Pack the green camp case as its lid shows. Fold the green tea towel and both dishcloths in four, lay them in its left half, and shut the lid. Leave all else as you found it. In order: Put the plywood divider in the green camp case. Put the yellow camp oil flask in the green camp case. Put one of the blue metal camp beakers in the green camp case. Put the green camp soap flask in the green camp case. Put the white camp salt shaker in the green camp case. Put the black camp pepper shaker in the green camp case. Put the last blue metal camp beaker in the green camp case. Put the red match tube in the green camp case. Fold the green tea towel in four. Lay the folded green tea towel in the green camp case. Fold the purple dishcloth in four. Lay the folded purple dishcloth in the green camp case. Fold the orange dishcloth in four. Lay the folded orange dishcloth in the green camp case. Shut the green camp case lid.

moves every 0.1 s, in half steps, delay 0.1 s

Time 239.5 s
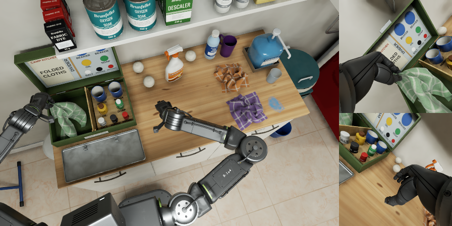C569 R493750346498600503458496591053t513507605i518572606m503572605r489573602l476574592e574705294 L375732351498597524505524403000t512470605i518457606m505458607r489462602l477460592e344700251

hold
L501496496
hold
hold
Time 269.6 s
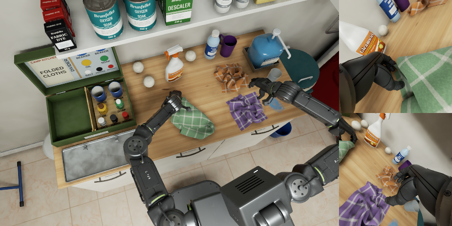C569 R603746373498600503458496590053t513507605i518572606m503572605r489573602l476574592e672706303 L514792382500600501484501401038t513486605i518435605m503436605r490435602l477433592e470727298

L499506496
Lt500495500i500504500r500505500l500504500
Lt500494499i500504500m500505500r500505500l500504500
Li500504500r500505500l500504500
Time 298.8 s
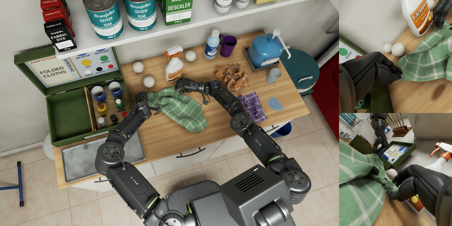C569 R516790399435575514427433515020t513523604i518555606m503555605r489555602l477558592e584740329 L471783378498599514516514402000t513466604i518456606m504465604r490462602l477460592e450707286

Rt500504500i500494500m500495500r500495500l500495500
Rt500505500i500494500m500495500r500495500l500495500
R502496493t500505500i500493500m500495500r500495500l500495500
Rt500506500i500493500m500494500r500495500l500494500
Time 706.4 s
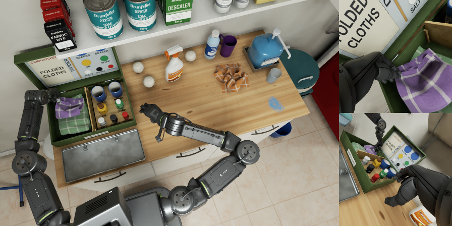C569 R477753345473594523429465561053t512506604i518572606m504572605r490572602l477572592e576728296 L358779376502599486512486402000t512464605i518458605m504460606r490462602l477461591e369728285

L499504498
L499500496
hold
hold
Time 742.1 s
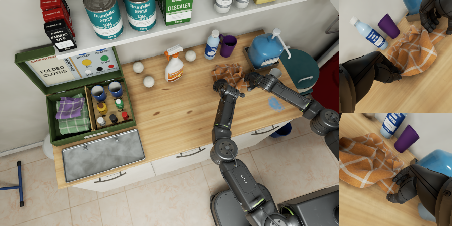C569 R613790409500600501482499598035t512516604i518563605m504564605r490564602l477566592e672739332 L573786396499600505506505400000t512466605i517457606m502462605r490462603l477460592e557733298

hold
hold
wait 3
R503496495
hold
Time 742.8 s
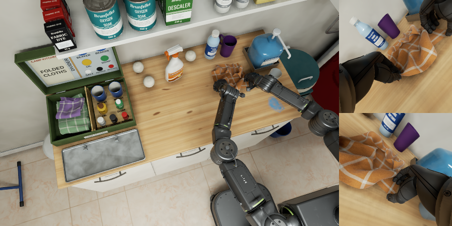C569 R613791409500600501484499599035t512516604i518563605m504564605r490564602l477566592e671739332 L573786396500600505506505400000t512466605i517457606m502462605r490462603l477460592e557733298

hold
R503498495
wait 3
R503500495
R503504495
R503506495
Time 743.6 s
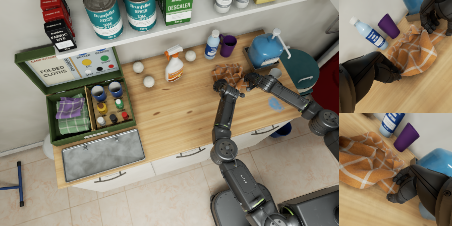C569 R613791409500600501484499599035t512516604i518563605m504564605r490564602l477566592e671739332 L573786396500600505506505400000t512466605i517457606m502462605r490462603l477460592e557733298

R503506497
R503506497
R503506495
R503506495
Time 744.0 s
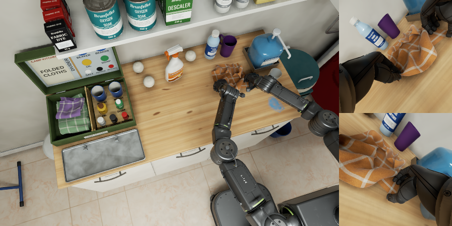C569 R613792409500600501484499599035t512516604i518563605m504564605r490564602l477566592e671740332 L573786396500600505506505400000t512466605i517457606m502462605r490462603l477460592e557733298

R503506495
hold
hold
Rm500499501
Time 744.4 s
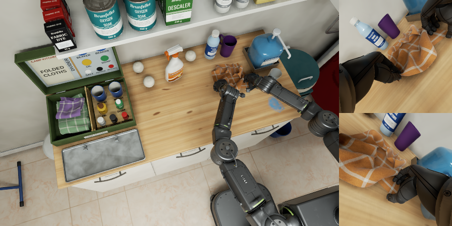C569 R613793408500600501484499599035t512516604i518564605m503564605r490564602l477566592e671740332 L573786396499600505506505400000t512466605i517457606m502462605r490462603l477460592e557733298

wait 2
Rt500504500i500496500m500495500r500495500l500495500
hold
Rt500505500i500496500r500495500l500495500
Ri500496500m500496500r500495500l500495500
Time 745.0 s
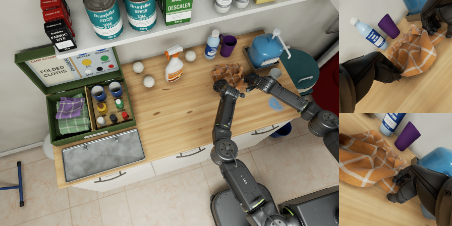C569 R613793408500600501484499599031t512516604i518560605m504559605r490560602l476561592e670740332 L573786396500600505506505400000t512466605i517457606m502462605r490462603l477460592e557733298

Rt500505500i500496500m500496501r500495500l500495500
Rt501505500i500496500r500495500l501495500
Rt501506500i500496501m500496501r500495500l501495500
Rt500506499i500496500m500496500r500495500l500495500
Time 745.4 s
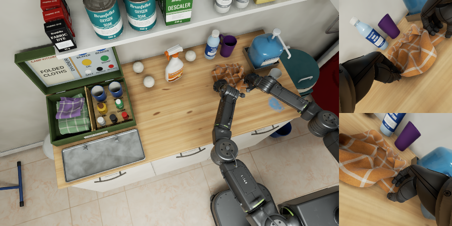C569 R613793408500600501484499599025t512518605i518556605m504555605r490554602l477555592e670740331 L573786396500600505506505400000t512466605i517457606m502462605r490462603l477460592e557733298

Rt500507500i500495500m500495500r500495500l500495500
Rt500505500i500494500m500495500r500495500l500495500
Rt500504500i500495500m500496500r500495500l500495500
Rt500506500i500494500m500496501r500495500l500495500
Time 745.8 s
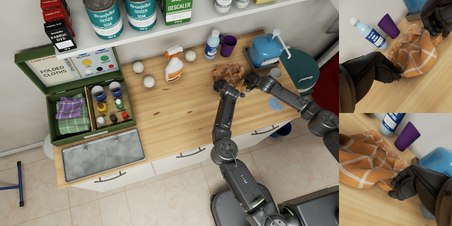C569 R613793409499600501484499599013t512525605i518551606m504550605r490548602l477549592e670740332 L573786396499600505506505400000t512466605i517457606m502462605r490462603l477460592e557733298

Rt500506500i500494500m500496501r500494500l500495500
Rt500505500i500494500m500495500r500494500l500495500
Rt500506500i500493499m500495500r500494500l500495500
Rt500507500i500493498m500495500
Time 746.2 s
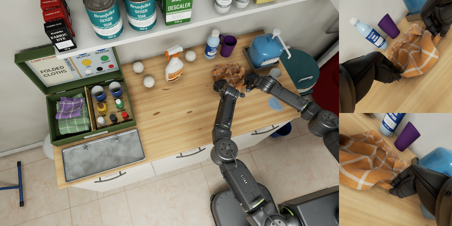C569 R613793409499600501484499599002t513530605i518545606m504545605r489541603l476543592e671740332 L573786396499600505506505400000t512466605i517457606m502462605r490462603l477460592e557733298

Rt500506500i500495499m500499500
Rt500509497i499494498m500497499
R503506497t501514495i499491496m500495498
Rt501516494i499490496
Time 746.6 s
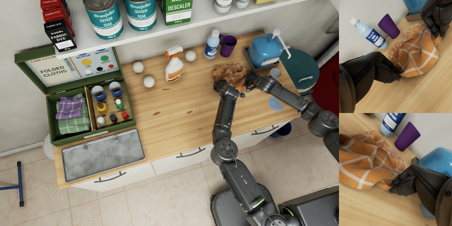C569 R613793408500600501484499599000t512532606i518543606m503542605r489538603l476540592e670740332 L573786396500600505506505400000t512466605i517457606m502462605r490462603l477460592e557733298

hold
R503506497t501515495
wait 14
R503504497t502522491i497488495m501495497 L501498497
R503500497502498499500t503530485i496484492m501493496 L501496497
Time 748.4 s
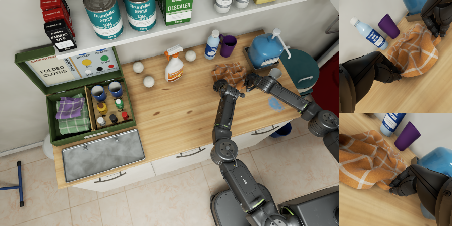C569 R613793408500600501484499599000t513532606i519542606m503541605r489538603l476540592e671740332 L573786396499600505506505400000t512466605i517457606m502462605r490462603l477460592e557733298

R504494499i496483492m501492496 L501492496502502499500
R506486498502496499500t503530485 L501490496
R505480496 L498488494
R506478494 L498486494
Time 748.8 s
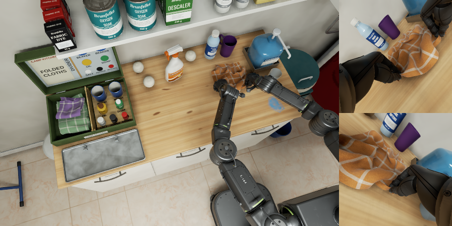C569 R613792409500600501482499598000t513533605i519541605m505541605r489538603l476540592e672740332 L573785396500600505505505400000t512466605i517457606m502462605r490462603l477460592e556732298

R506476494503496501500 L499482492
R506472494503494501500 L499478492503500501500
R508458493504488501500 L499470490503498501500
R511444490507484502500 L496460487504496501500
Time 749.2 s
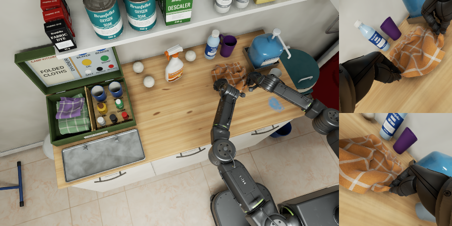C569 R614787408500600503479497598000t513533605i519541605m505541605r489538603l476540592e675738333 L573782396500600506505506400000t512466605i517457606m502462605r490462603l477460592e555731297

R515434489509482503500 L495452485506496500500
R515432489509482503500 L495448485506496500500
R515432487509482503500 L496446482506496500500
R515434487508484504500 L496444482506498500500
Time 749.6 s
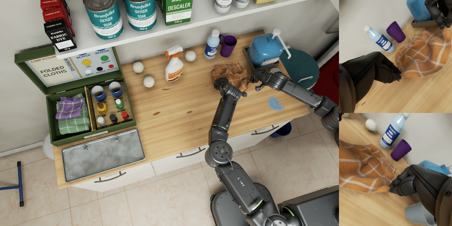C569 R616776407498600508469492595000t513533605i519541605m505541605r489538603l476540592e684735335 L572774394499600509508509401000t512466605i517457606m502462605r490462603l477460592e551727294

R516436484507488502500e537474505 L498442480507498502500e480466485
R515434482508490504500e533470504 L499440477507498502500e482464485
R512434479508492504500 L503436476509496501500
R513434477508492504500 L502436474508496499500
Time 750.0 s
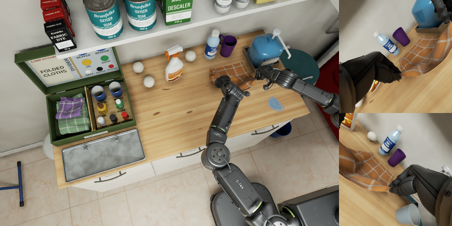C569 R618765405495599513462486592000t513533605i519541605m505541605r489538603l476540592e692731336 L571764391498599514509514401000t512466605i517457606m502462605r490462603l477460592e546722291

R513436477508494504500 L502434474508498499500
R514436479508494504500 L502434474508498499500
R511436477508494504500 L502436474507498502500
R511434477507494502500 L505436475507498502500
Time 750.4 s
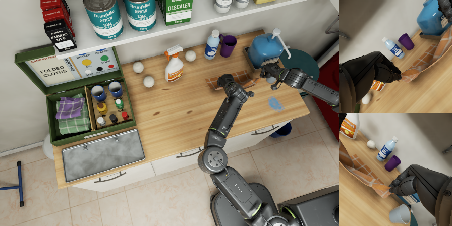C569 R620754401492598517459481589000t513533605i519541605m505541605r489538603l476540592e698727336 L571753387498598519511519402000t512466605i517457606m502462605r490462603l477460592e542717287

R511434477507494502500 L505436475507498502500e491470484
R511436477505496503500 L506434475506500500500
R511436475506498504500 L506436475506500500500
R511438477505498503500 L506436475506500500500
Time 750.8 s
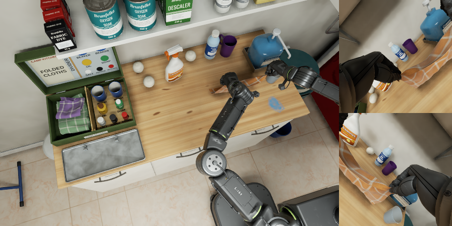C569 R622742398490597521457477587000t513533605i519541605m505541605r489538603l476540592e703723336 L572741383497597523511523403000t512466605i517457606m502462605r490462603l477460592e540712284

R510440478505498503500 L505440477506500500500
R508446480505498503500e508476498 L506448479504500501500
R507458483e506480498 L505458484504500501500
R506470487503500501500e505482496 L504470486
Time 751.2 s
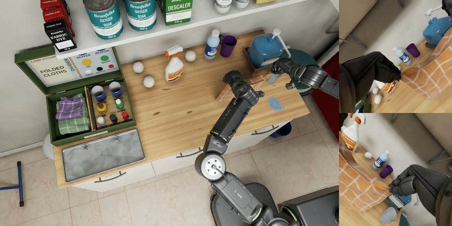C569 R623732395488596524456473586000t513533605i519541605m505541605r489538603l476540592e705719335 L573731379497596527511527404000t512466605i517457606m502462605r490462603l477460592e538708281

R504484492e501490497
Re497496499 L501492496
hold
hold
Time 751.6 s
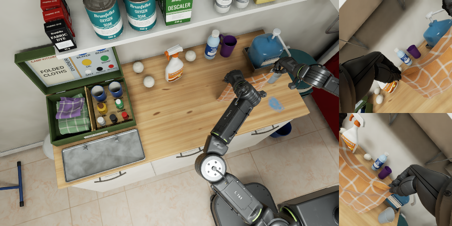C569 R624730394488596525456473586000t513533605i519541605m505541605r489538603l476540592e706716335 L573728378496596527511528405000t512466605i517457606m502462605r490462603l477460592e538706280

R501498496
hold
hold
hold
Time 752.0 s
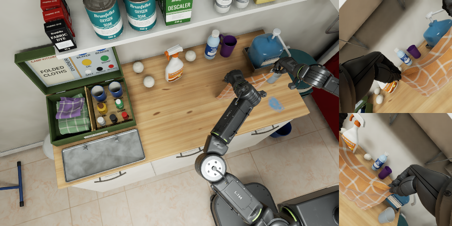C569 R624729393488596525456473586000t513533605i519541605m505541605r489538603l476540592e706716335 L573728378496596527511528405000t512466605i517457606m502462605r490462603l477460592e538706280

hold
hold
hold
hold
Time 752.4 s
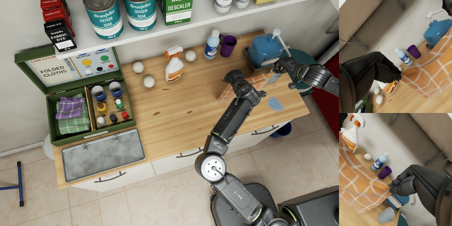C569 R624729394488596525456473586000t513533605i519541605m505541605r489538603l476540592e706716335 L573729378496596527511528405000t512466605i517457606m502462605r490462603l477460592e538706280

hold
hold
hold
hold
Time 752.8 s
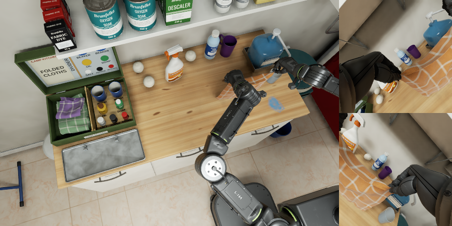C569 R624730394488596525456473586000t513533605i519541605m505541605r489538603l476540592e706716335 L573729378496596527511528405000t512466605i517457606m502462605r490462603l477460592e538706280

hold
hold
hold
hold
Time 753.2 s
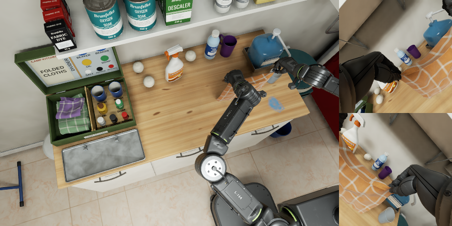C569 R624730394488596525456473586000t513533605i519541605m505541605r489538603l476540592e706716335 L573729378496596527511528405000t512466605i517457606m502462605r490462603l477460592e538706280

hold
hold
hold
hold
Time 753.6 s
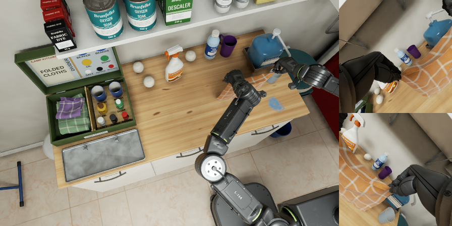C569 R624730394488596525456473586000t513533605i519541605m505541605r489538603l476540592e706716335 L573729378496596527511528405000t512466605i517457606m502462605r490462603l477460592e538706280

hold
hold
hold
hold
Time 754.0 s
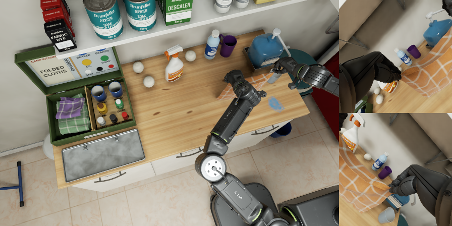C569 R624730394488596525456473586000t513533605i519541605m505541605r489538603l476540592e706716335 L573729378496596527511528405000t512466605i517457606m502462605r490462603l477460592e538706280

hold
hold
hold
hold
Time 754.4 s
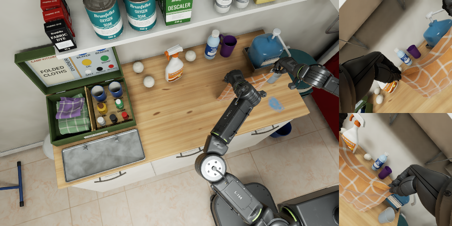C569 R624730394488596525456473586000t513533605i519541605m505541605r489538603l476540592e706716335 L573729378496596527511528405000t512466605i517457606m502462605r490462603l477460592e538706280

hold
R503506495 L500508494
R504516492497500499500 L499520490498500501500e496504499
R506528487496500499500 L499532484496500499500e492506496
R508534480 L501538479496500499500
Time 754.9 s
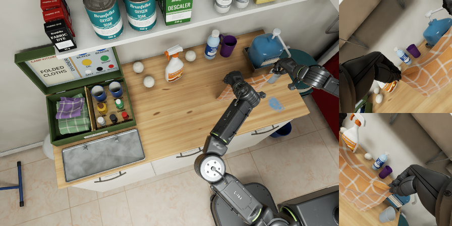C569 R624731393488596524456473586000t513533605i519541605m505541605r489538603l476540592e707717335 L573731377496596527511527404000t512466605i517457606m502462605r490462603l477460592e537707280

R512534471 L505538469
R513532464503498501500 L509536463502500499500
R513530458 L513532458504500501500
R513530458505500503500 L513532456506500500500
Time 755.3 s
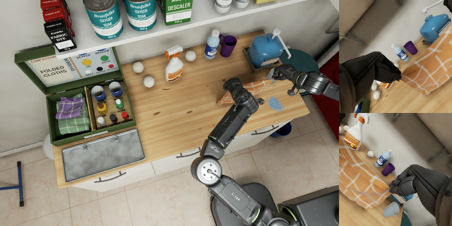C569 R626737388488596524456473586000t513533605i519541605m505541605r489538603l476540592e711719334 L574738373497596526512526404000t512466605i517457606m502462605r490462603l477460592e534709277

R513532458505500503500 L513530456507500502500
R513534458508500504500 L512532458507500502500
R514534460508500504500 L512534458507500502500
R512534460508500504500 L512536460508500499500
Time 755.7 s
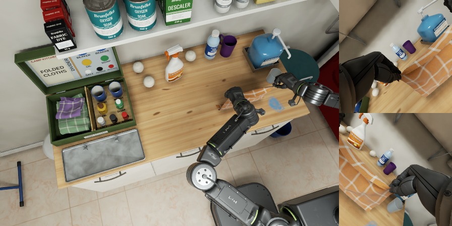C569 R628743381486595527457469585000t513533605i519541605m505541605r489538603l476540592e716723333 L576743365496595530511531406000t512466605i517457606m502462605r490462603l477460592e530712273

R512536460508500504500 L514536460508500499500e486520483
R512536460508500504500 L512536460508500499500e489516485
R512536460506500504500 L512536460507500502500
R513536462506500504500 L511536463507500502500
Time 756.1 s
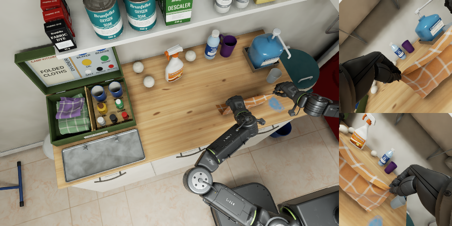C569 R630750375484593532458464583000t513533605i519541605m505541605r489538603l476540592e721728331 L578750359496593535512536407000t512466605i517457606m502462605r490462603l477460592e527716269

R511538463507500502500 L513538462507500502500
R511538463507500502500 L511538463508500499500
R511538463508500504500 L511540463508500499500
R511540463506500504500 L512538465506500500500
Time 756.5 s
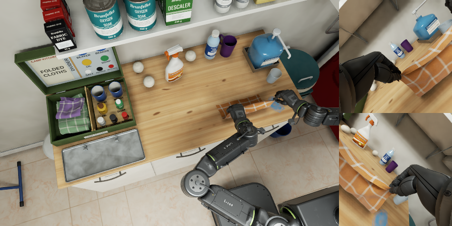C569 R632756369482592536458460582000t513533605i519541605m505541605r489538603l476540592e725732330 L580756353495592540511540409000t512466605i517457606m502462605r490462603l477460592e525720267

R512540465508500504500 L512538465507500502500
R512540465 L512540465507500502500
R510538467505500503500 L510538467507500502500
R510532472505500503500 L508534472506500500500
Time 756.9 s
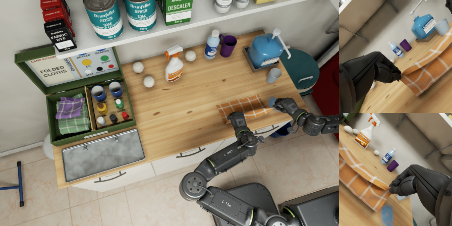C569 R633764363480590539459456580000t513533605i519541605m505541605r489538603l476540592e728738328 L582764347494590544511544411000t512466605i517457606m502462605r490462603l477460592e524725264

R508526479505500503500e508512493 L507526477504500501500
R505518484 L505518484504500501500
R503510491 L503510491
L503504495
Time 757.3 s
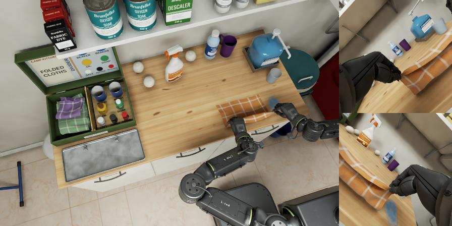C569 R635768359479588542460453579000t513533605i519541605m505541605r489538603l476540592e730740326 L583768343494588547511547412000t512466605i517457606m502462605r490462603l477460592e523729263

hold
L501498497
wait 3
R499498498
R498500501 L500498500
R498500501503500501500
hold
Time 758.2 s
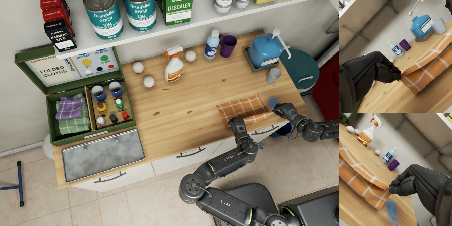C569 R635768359479589541460453579000t513533605i519541605m505541605r489538603l476540592e730741326 L583768343494588547511547413000t512466605i517457606m502462605r490462603l477460592e523729263

R501498497
hold
hold
L501500497
R500498500497500499500 L500500500497500499500
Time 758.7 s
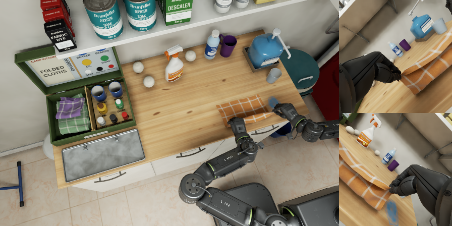C569 R634768359478588542460453578000t513533605i519541605m505541605r489538603l476540592e730741326 L583768343494588547511547413000t512466605i517457606m502462605r490462603l477460592e523729263

R499498509490500495500 L499498509489498497500e504482511
R497498518482502491500 L495498518480498498500
R495498529475504487500 L492498528472496497500
R494500533470504485500 L490500533467496496500
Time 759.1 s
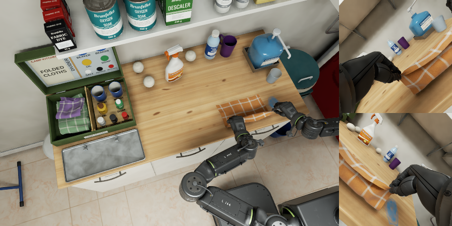C569 R634768361482591536459459582000t513533605i519541605m505541605r489538603l476540592e729739327 L582769345494592540512540409000t512466605i517457606m502462605r490462603l477460592e524727265

R490500535470504485500 L490500535467496494500
R490502533472502486500 L490502535469496495500
R490504533475502487500e468478517 L490504533473498496500
R492506532475500489500e467472515 L490506533475500495500
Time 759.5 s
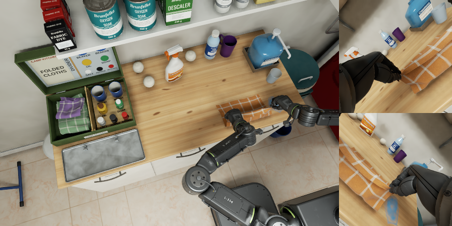C569 R633769367491598519458479588000t513533605i519541605m505541606r490538603l476540592e723736330 L580770351497598521516521403000t512466605i517457606m502462605r490462603l477460592e527723270

R492508532478500490500e467464515 L490508533475500495500
R491508530478500490500 L490508533476500497500
R491512530480500490500 L492512532478500497500
R491512530480500490500 L492514532478500497500e525492532
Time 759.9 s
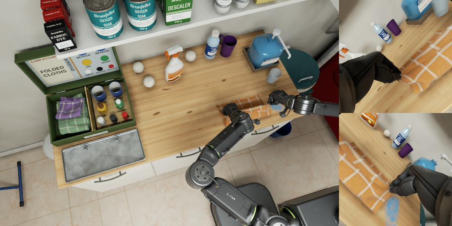C569 R631771373498600505457495590000t513533605i519541605m505542606r489538603l476540592e718730333 L578771357499600505516506401000t512466605i517457606m502462605r490462603l477460592e530721275

R491516530480500492500 L491516530480500496500
R490518528482500491500 L493518530480500498500
R492522526482500491500 L492518528480500498500
R494522525482500491500e458496507 L492522528480500498500
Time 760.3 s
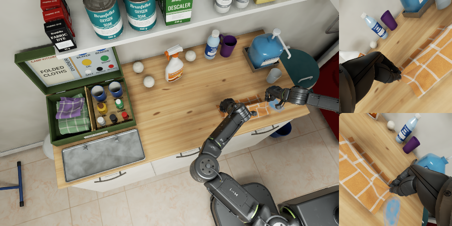C569 R629774378503600493457508590000t513533605i519541605m505542606r489538603l476540592e711730334 L577775362501600492516492402000t512466605i517457606m502462605r490462603l477460592e535720280

R493524523482502491500e453488509 L492522526480500496500
R491522524483500493500e454492507 L494524525482500497500
R493524523483500493500e448500509 L493524523482500497500
R493522523483500493500 L493524523482500497500e539516536
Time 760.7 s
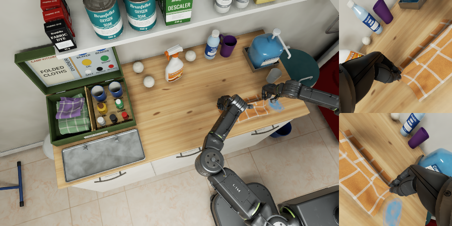C569 R628779382509598481458521588000t513534605i519541605m505542606r489538603l476540592e704729336 L575779367503598480515480403000t512466605i517457606m502462605r490462603l477460592e540722286

R494526521482500491500 L494528521480500496500
R494524519482500491500 L494524521480500498500
R495526516484500490500 L495524518482500497500
R496522514487500494500e449504498 L497522516485500499500
